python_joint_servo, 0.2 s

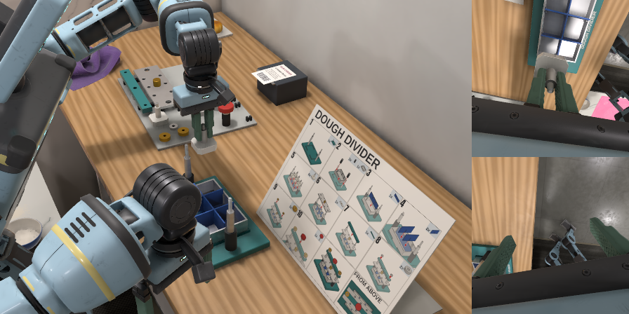R joints 141 64 -92 104 -76 105 -98, 468 -362 1058, 0 0 -100, -64 -77 0, 110. L joints 143 29 -99 101 111 -89 9, 478 108 1037, 0 0 -100, -88 -47 0, 15. Torso joints 385. Base. Camera 577 -953 1789, -2 79 -61, 100 2 -1
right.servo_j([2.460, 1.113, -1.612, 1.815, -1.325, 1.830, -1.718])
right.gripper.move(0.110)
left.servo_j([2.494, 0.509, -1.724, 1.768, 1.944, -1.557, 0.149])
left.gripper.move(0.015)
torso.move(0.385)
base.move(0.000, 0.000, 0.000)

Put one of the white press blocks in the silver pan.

left.servo_j([2.499, 0.357, -1.705, 1.647, 1.972, -1.562, 0.189])
left.gripper.move(0.000)
